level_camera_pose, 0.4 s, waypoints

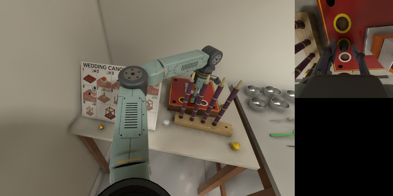R 268 499 520, -1 100 0, 27 0 96, 44. Base. Head -14 44. Camera 1345, 0 70 72, 100 0 0
R567625380499600500527500596044 B500500500 E500500

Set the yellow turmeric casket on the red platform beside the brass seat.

R576609375499600500529500596054
